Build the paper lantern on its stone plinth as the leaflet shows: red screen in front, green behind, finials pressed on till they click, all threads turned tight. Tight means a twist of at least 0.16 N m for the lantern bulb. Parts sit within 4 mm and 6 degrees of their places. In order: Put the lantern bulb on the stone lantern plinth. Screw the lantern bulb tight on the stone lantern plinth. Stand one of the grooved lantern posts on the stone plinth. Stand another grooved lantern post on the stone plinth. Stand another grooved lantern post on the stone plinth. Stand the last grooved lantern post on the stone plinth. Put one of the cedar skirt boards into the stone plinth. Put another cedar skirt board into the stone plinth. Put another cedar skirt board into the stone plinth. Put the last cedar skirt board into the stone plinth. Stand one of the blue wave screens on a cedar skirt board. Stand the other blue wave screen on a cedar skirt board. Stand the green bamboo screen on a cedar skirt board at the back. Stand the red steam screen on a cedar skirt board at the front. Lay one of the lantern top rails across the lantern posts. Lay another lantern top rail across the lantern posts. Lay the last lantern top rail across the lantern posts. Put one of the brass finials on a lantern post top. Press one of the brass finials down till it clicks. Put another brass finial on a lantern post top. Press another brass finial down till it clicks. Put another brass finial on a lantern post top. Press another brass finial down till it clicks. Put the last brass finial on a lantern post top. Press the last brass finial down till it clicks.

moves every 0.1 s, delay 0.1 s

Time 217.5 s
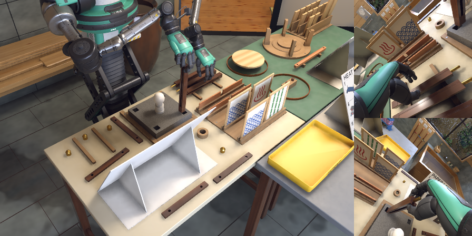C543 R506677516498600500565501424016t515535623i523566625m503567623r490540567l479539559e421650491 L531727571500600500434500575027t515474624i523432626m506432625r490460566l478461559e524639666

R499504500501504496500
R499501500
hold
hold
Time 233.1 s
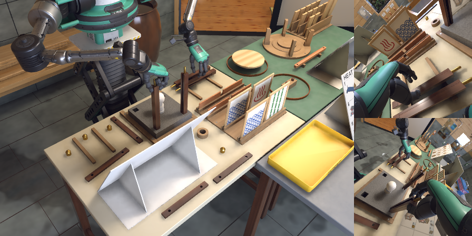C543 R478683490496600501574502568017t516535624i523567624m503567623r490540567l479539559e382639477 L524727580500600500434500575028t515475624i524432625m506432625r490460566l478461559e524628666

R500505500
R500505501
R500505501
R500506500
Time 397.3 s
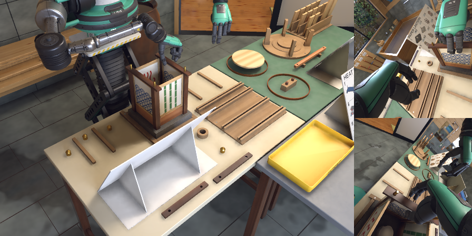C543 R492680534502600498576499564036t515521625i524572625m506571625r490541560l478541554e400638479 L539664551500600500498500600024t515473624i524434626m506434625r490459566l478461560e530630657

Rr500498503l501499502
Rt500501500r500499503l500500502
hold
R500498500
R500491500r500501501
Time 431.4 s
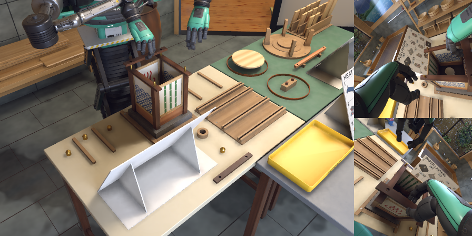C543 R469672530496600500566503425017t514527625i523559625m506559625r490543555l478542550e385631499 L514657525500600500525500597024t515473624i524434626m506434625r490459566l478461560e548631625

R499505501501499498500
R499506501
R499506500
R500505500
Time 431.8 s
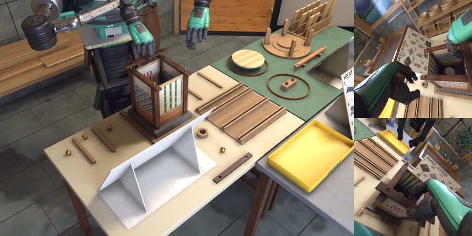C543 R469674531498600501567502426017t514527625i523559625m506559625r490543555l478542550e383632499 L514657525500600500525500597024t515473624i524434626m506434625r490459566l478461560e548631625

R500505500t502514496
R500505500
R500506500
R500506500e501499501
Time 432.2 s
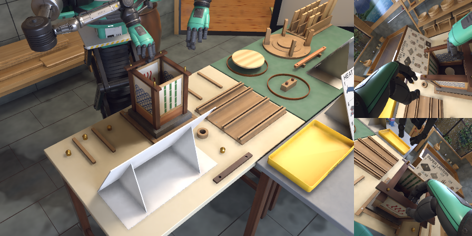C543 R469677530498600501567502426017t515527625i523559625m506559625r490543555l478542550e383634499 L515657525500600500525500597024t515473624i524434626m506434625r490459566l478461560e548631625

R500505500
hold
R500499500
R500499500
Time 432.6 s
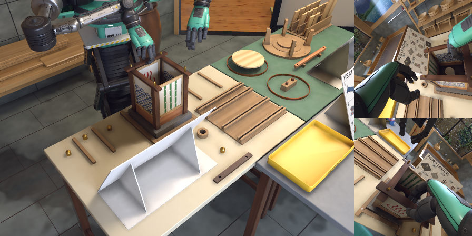C543 R469678530498600501567502426017t515527625i523559625m506559625r490543555l478542550e383633499 L514657525500600500525500597024t515473624i524434626m506434625r490459566l478461560e548631625

hold
hold
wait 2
Rt500510498i500496499m500495498
Rt500502500i500499500m500499500
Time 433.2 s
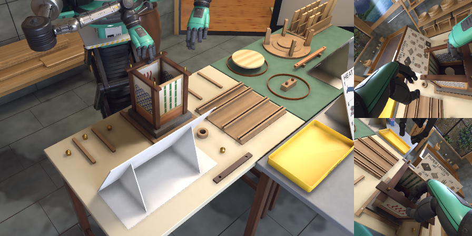C543 R469678530498600501567502426017t515527625i523559625m506559625r490543555l478542550e383633499 L515657525500600500525500597024t515473624i524434626m506434625r490459566l478461560e548631625

Rt500499500i500501500m500501500
Rt500499500i500502500m500502500
Rt500498500i500502500m500502500
Rt500498500i500503500m500503500
Rt500494500i500508500m500509500r500499502l500499501
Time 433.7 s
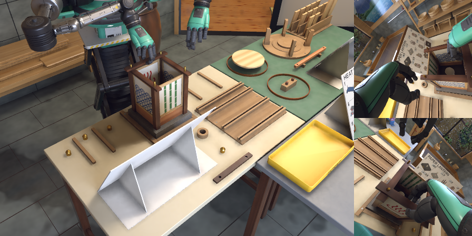C543 R469678530498600501567502426022t515524625i524561625m506561625r490543555l478542550e383633499 L515657525500600500525500597024t515473624i524434626m506434625r490459566l478461560e548631625

Ri500510500m500511500r500498506l501498505
Rt500498499r500499504l500498504
Rr500497504l501498506
Rt500502500r500499505
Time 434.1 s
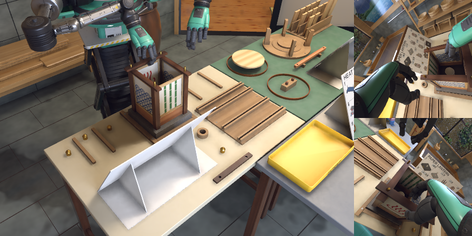C543 R469678530498600501567502426037t515520624i524571625m506572625r490541560l478540555e383633499 L515657525500600500525500597024t515473624i524434626m506434625r490459566l478461560e548631625

Rt500501500l501500504
Rl500500502
Rr500500502
R499498500l500500501
R499491500r500500501
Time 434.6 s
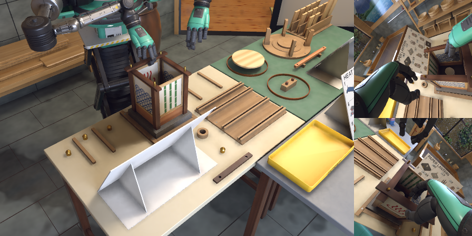C543 R469678530498600501567502426036t515521624i524572625m506572625r490540565l478539559e383633499 L515657525500600500525500597024t515473624i524434626m506434625r490459566l478461560e548631625

R499484499
R498483494500498500500
R495486486500495500500
R490488473500493499500
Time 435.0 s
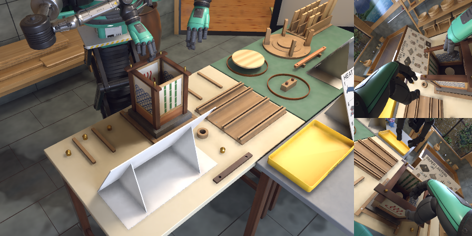C543 R468672529498600501568502427036t515521624i524572625m506572625r490540566l478539560e380631499 L515657525500600500525500597024t515473624i524434626m506434625r490459566l478461560e548631625

R485488461500491499500
R480488452500488500500
R478489449500486500500
R478492448500486499500
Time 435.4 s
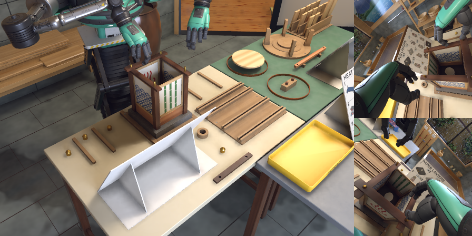C543 R463668514498600501577502436036t515521624i524572625m506572625r490540566l479539560e365631499 L515657525500600500525500597024t515473624i524434626m506434625r490459566l478461560e548631625

R477494448500485499500
R477496449499484500500e467499511
R476498450499483500500
R476499451500483499500
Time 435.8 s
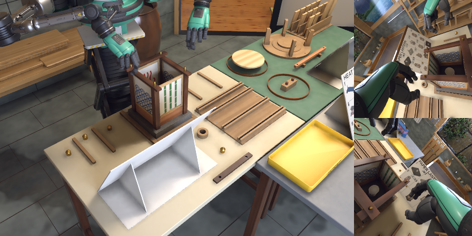C543 R454665493499600500589501454036t515521624i524572625m506572625r490540566l479539560e349631504 L514657525500600500525500597024t515473624i524434626m506434625r490459566l478461560e548631625

R475501454500483499500
R476501458500484500500
R479500463499487500500
R484500472499491500500
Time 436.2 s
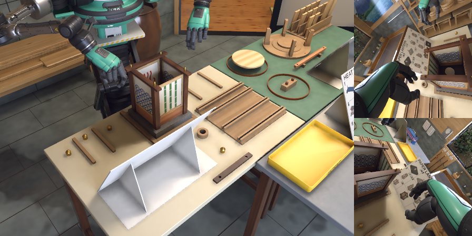C543 R443665471500600501598500479036t515521624i524572625m506572625r490540566l479539560e343633506 L514657525500600500525500597024t515473624i524434626m506434625r490459566l478461560e548631625

R489500482500495500500
R495500492
hold
hold
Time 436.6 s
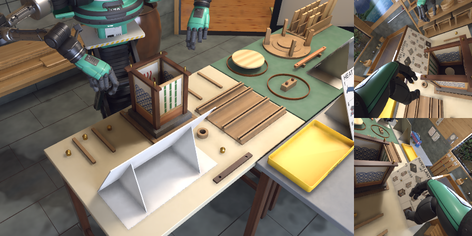C543 R439665464500600501599500485036t515521624i524572625m506572625r490540566l479539560e343634506 L514657525500600500525500597024t515473624i524434626m506434625r490459566l478461560e548631625

B500500499
B499502491
B497504479
B496506464
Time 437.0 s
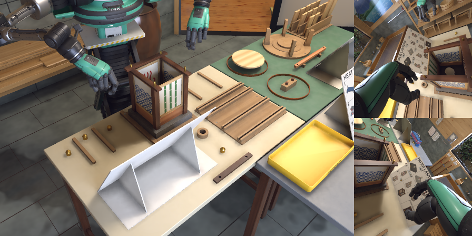C543 R438665464500600500599500484036t515521624i524572625m506572625r490540566l479539560e343634507 L514657525500600500526500597024t515473624i524434626m506434625r490459566l478461560e548631625

B494508452
B493511442
B492512434
B492513427
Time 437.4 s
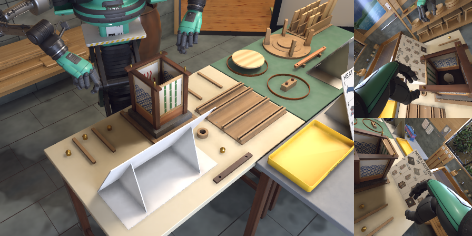C543 R422665467500600501596500472036t515521624i524572625m506572625r490540566l479539560e333634522 L505657517500600500539500592024t515473624i524434626m506434625r490459566l478461560e552631611

B492514423
B492515422
B492514424
B492513428
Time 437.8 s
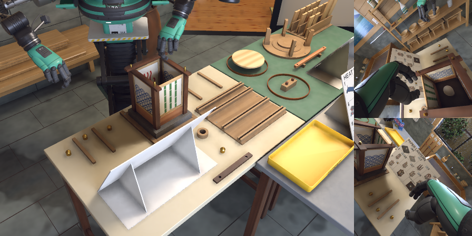C543 R396665476500600500587500451036t515521624i524572625m506572625r490540566l479539560e322634548 L488657506500600500558500582024t515473624i524434626m506434625r490459566l478461560e555631588

B492511435
B493510444
B495508455
B496506467
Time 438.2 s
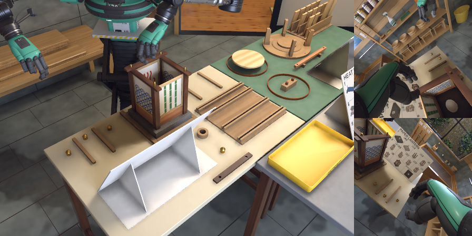C543 R374665490500600500575500434036t515521624i524572625m506572625r490540566l479539560e317634578 L471657500500600499574500568024t515473624i524434626m506434625r490459566l478461560e553631564

B498503481
hold
hold
hold
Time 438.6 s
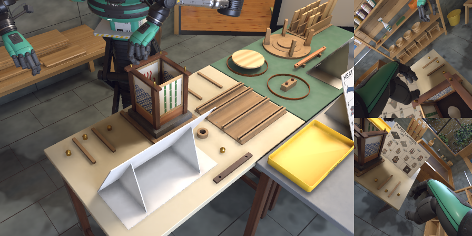C543 R370665493500600500572500430036t515521624i524572625m506572625r490540566l479539560e316634583 L467657499500600499577500564024t515473624i524434626m506434625r490459566l478461560e552631560

hold
hold
L502499491t500502500i500498499m500498500
L504499479t500507500i500492499m500493500
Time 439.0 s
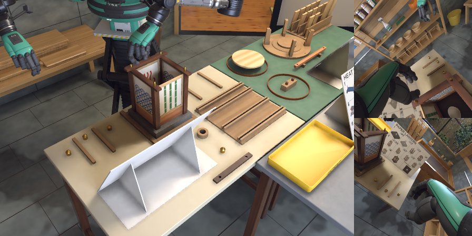C543 R370665493500600500572500430036t515521624i524572625m506572625r490540566l479539560e316634582 L467657499500600499577500564024t515473624i524434626m506434625r490459566l478461560e552631561

L509500464i500493500
L515502453
L523504446
L531506444
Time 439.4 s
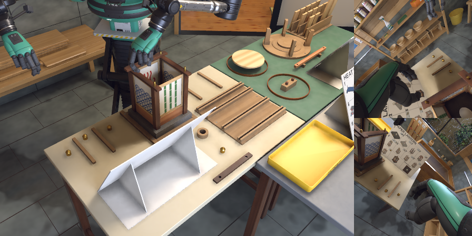C543 R370665493500600500572500430036t515521624i524572625m506572625r490540566l479539560e316634582 L470657485500600500577500564037t515479624i524427625m506427625r490459566l478461560e548633555

L539508446
L544510450
L547512455499498500500e488500487
L549514459499495500500e489499489
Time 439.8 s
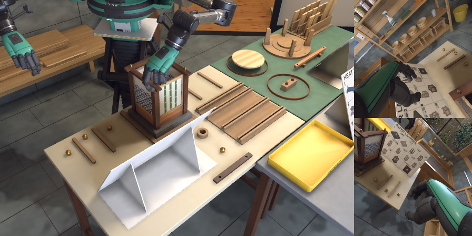C543 R370665493500600500572500430036t515521624i524572625m506572625r490540566l479539560e316634582 L486660462500600500577500564038t515479624i524427625m506427625r490459566l478461560e542635548

L550515464499489500500e491500491
L549516468499485500500e492500492
L547517472499481499500
L546518475499478499500
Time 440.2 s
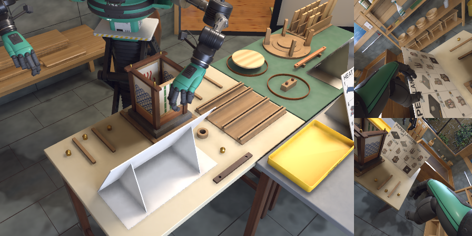C543 R370665493500600500572500430036t515521624i524572625m506572625r490540566l479539560e316633582 L506666447499600501568500574038t515479624i524427625m506427625r490459566l478461560e537635543

L544520479499477499500
L542521481499476499500
L540521484499474499500
L539522486499473500500
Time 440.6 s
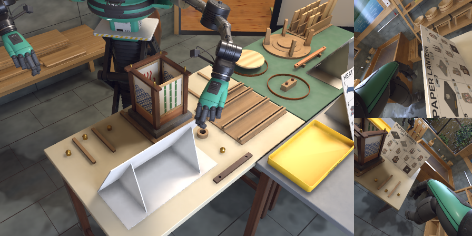C543 R370665493500600500572500430036t515521624i524572625m506572625r490540566l479539560e316634582 L524675438500600500541500591038t515479624i524427625m506427625r490459566l478461560e535636542

L537525489499473500500
L535527492500473499500
L533528494500472499500
L531529496499472499500
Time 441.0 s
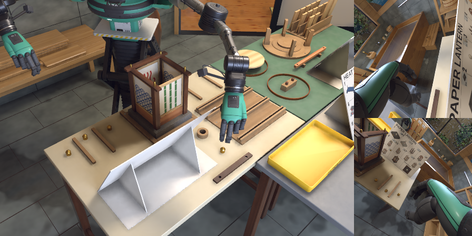C543 R370665493500600500572500430036t515521624i524572625m506572625r490540566l479539560e316634582 L540685433499600500504500600038t515479624i524427625m506427625r490459566l478461560e533638540

L528532500499472499500
L525535503499472499500
L522538506499473499500
L517542511500474500500
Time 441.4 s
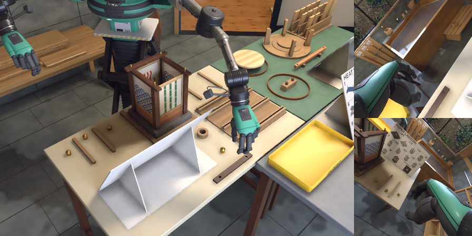C543 R370665493500600500572500430036t515521624i524572625m506572625r490540566l479539560e316634582 L552699433500600500464500593038t515479624i524427625m506427625r490459566l478461560e530642539

L511546516500478500500e498514502
L506549521500483499500e505515507
L500548523500490499500
L495542522
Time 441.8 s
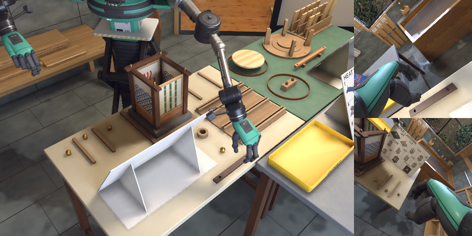C543 R370666493500600500572500430036t515521624i524572625m506572625r490540566l479539560e316634582 L557718439500600500437500577038t515479624i524427625m506427625r490459566l478461560e529648540

L494531516
L495521509
L497510504
hold
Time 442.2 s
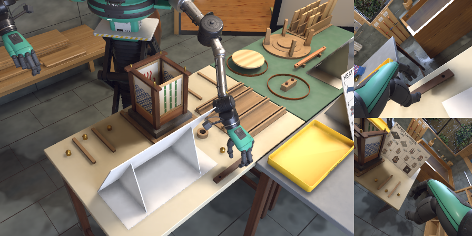C543 R370665493500600500572500430036t515521624i524572625m506572625r490540566l479539560e316634582 L555733445500600499434501575038t515479624i524427625m506427625r490459566l478461560e532653544

hold
L500500500
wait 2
L499507500
L498516500
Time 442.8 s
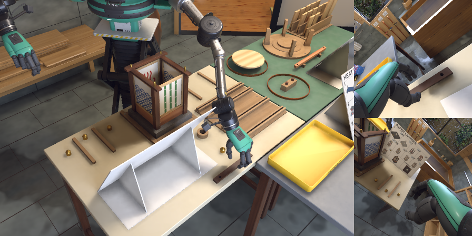C543 R370665493500600500572500430036t515521624i524572625m506572625r490540566l479539560e316634582 L555734446500600500434500575038t515479624i524427625m506427625r490459566l478461560e532654544

L498520500
L499518500
L500511501
L500504500
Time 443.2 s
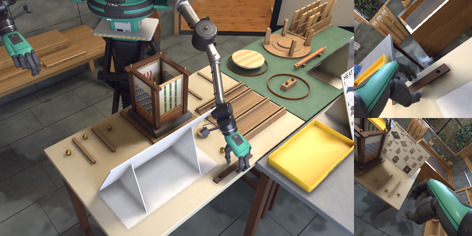C543 R370665493500600500572500430036t515521624i524572625m506572625r490540566l479539560e316634582 L554741446500600500434500575038t515479624i524427625m506427625r490459566l478461560e526658542

Li500499500
hold
Lt500498500i500503500m500502500
Lt500496500i500504500m500505500
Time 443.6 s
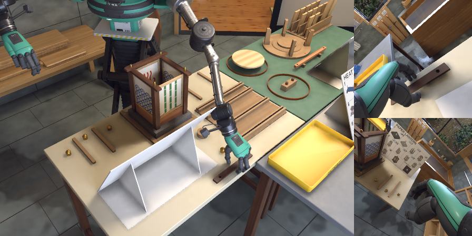C543 R369665493500600500572500430036t515521624i524572625m506572625r490540566l479539560e316634582 L554741446500600499434501575037t515480624i524428625m506427625r490459566l478461560e524658541

hold
Li500505500m500505500
Lt500496500i500505500m500505500
Lt500496500i500505500m500505500
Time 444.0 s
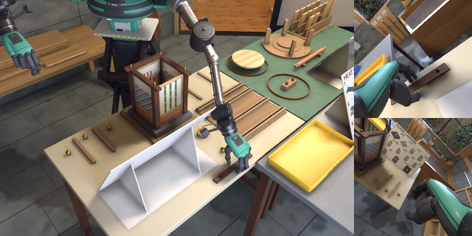C543 R369665493500600500572500430036t515521624i524572625m506572625r490540566l479539560e316634582 L554741446500600499434501575032t515478624i524430626m506433625r490459566l478461560e524658541

Lt500496500i500506500m500505500
Lt500495500i500506500m500505500
Li500507500m500505500
Lt500495500i499508499m500505500
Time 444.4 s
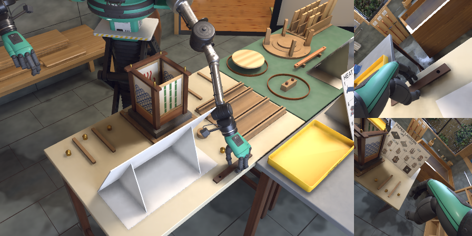C543 R369665493500600500572500430036t515521624i524572625m506572625r490540566l479539560e316634582 L554741445500600499434501575023t515474624i524434626m506439625r490459566l478461560e524658541

Lt500501500i499508499m500499500
Li499508499m500499500
Lt500497499i500502499m500503499
Lt501490498i499504498m500506498r500500499l500500499
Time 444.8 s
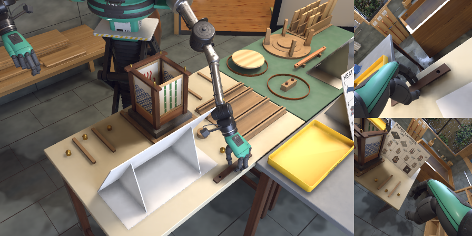C543 R369665493500600500572500430036t515521624i524572625m506572625r490540566l479539560e316634582 L554741445500600499434501575021t515475625i524440626m507439626r490459566l478461560e524658541

Lt501485497i499505498m499508498r500500497l501500497
Lt502485496i499506498m499507497
Lr500500497
Lr500500497l501500498
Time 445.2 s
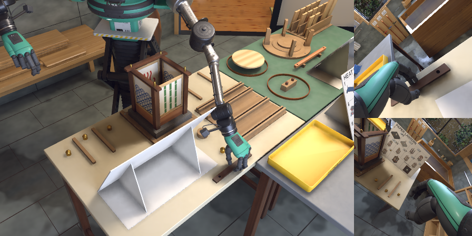C543 R369665493500600500572500430036t515521624i524572625m506572625r490540566l479539560e316634582 L554741446500600499434501575018t514473624i524440625m506440625r490459563l479461557e524658541

Ll500500498
Lt502486497r500500497l500500498
Lr500500497l500500498
L500502501
L501494501r500499497l500499498
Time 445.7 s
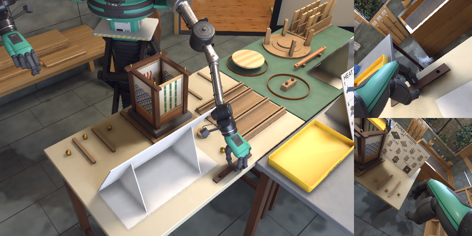C543 R369665493500600500572500430036t515521624i524572625m506572625r490540566l479539560e316634582 L554741446500600499434500575017t514473624i524440625m506440625r490460559l479461554e524658541

L503487503
L512487511
L522493522r499499499l500499499
L536493533e539485528
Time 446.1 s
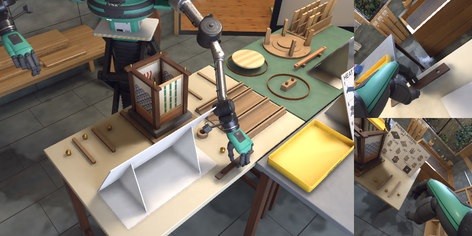C543 R370665493500600500572500430036t515521624i524572625m506572625r490540566l479539560e316634582 L557738449500600500434500575018t515473624i524440625m506440625r490459557l479460552e531656545

L546488538e540480533
L548478538
L543468534
L530459528
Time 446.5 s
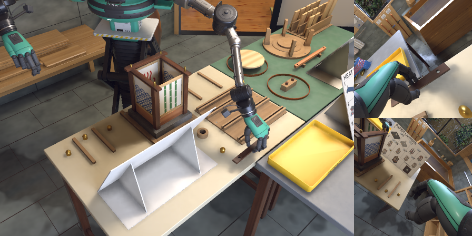C543 R370665493500600500572500430036t515521624i524572625m506572625r490540566l479539560e316634582 L575731464500600499434501575018t515473624i524440625m506440625r490458556l478459552e547648558

L515451522
L496445518500499500500
L481442516
L466444515500499501500
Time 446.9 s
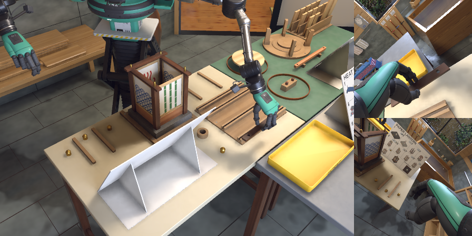C543 R370665493500600500572500430036t515521624i524572625m506572625r490540566l479539560e316634582 L579710473501600499433501575017t515473624i524440625m506440625r490458556l478459552e557636572

L457448515500499501500
L449453515500499500500
L445457515500499500500
L442461516t500486496r500499499l500499499
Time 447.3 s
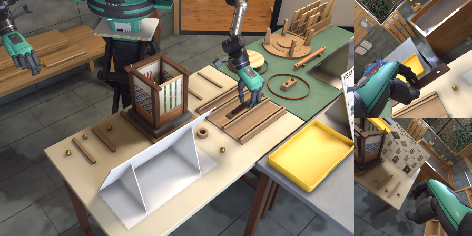C543 R370665493500600500572500430036t515521624i524572625m506572625r490540566l479539560e316634582 L561689480501600498432502574017t515473624i524440625m506440625r490458556l478459552e561628582

L440465517500499501500
L439469517
L437473518
L436476519
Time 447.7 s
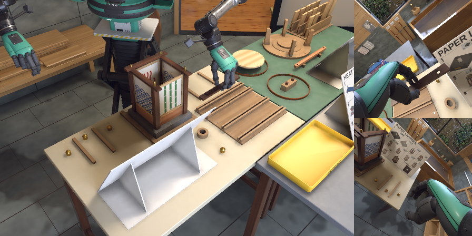C543 R370665493500600500572500430036t515521624i524572625m506572625r490540566l479539560e316634582 L536675487501600497431503573017t514472624i524440625m506440625r490457556l478458551e561627583

L435479520
L434483521
L436487521e485510461
L445495519
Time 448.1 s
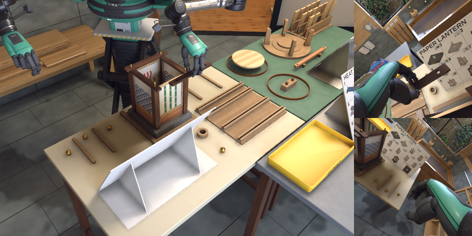C543 R370665493500600500572500430036t515521624i524572625m506572625r490540566l479539560e316634582 L510667496501600497431503573017t514472624i524440625m506440625r490457556l478458551e558630573

L456501515
L473509509
L488513504
L496509502
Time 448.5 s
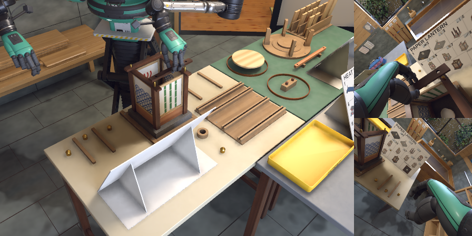C543 R369665493500600500572500430036t515521624i524572625m506572625r490540566l479539560e316634582 L494669502501600497431502573017t514472624i524440625m506440625r490457556l478458551e552634561

hold
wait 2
L500500500
hold
L500501500500502499500
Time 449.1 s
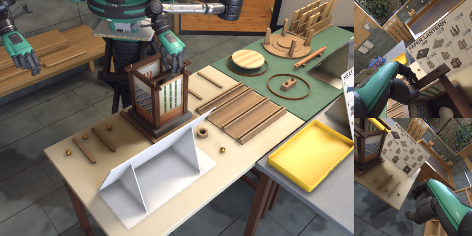C543 R370665493500600500572500430036t515521624i524572625m506572625r490540566l479539560e316634582 L494670502500600498431502573017t514472624i524440625m506440625r490457556l478458551e552635560

L499501500500504499500
L499501500500503499500
hold
hold
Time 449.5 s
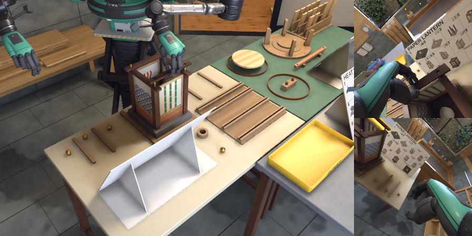C543 R370665493500600500572500430036t515521624i524572625m506572625r490540566l479539560e316634582 L494671502501600498434503575017t514472624i524440625m506440625r490457556l478458551e552635561

hold
L500502500
L500504500
L500505501
L501504501
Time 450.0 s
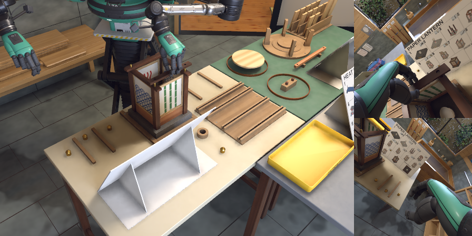C543 R370665493500600500572500430036t515521624i524572625m506572625r490540566l479539560e316634582 L494672502502600497434503575017t514472624i524440625m506440625r490457556l478458551e552635561

L500504500
L500505500
L500505500
L500505500
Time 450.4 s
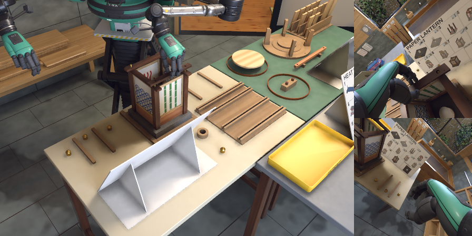C543 R370665493500600500572500430036t515521624i524572625m506572625r490540566l479539560e316634582 L494674502502600498434503575017t514472624i524440625m506440625r490457556l478458551e552635561

L500505500
L500505500
L500504500
L500504500
